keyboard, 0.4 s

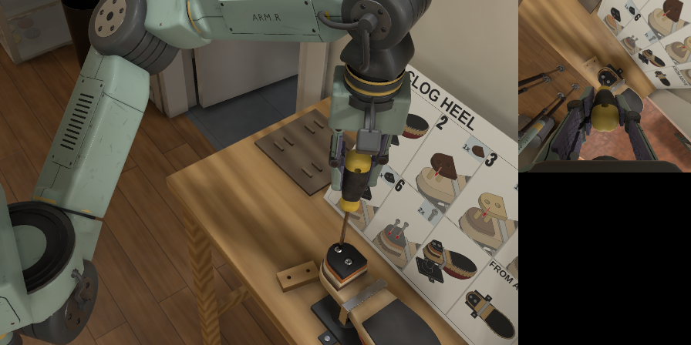R 124 564 497, 0 100 0, 99 0 -14, 31. Base. Camera 1691, 0 75 66, 100 0 0

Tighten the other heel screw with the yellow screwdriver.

> a7 r2 w10 q37 x9
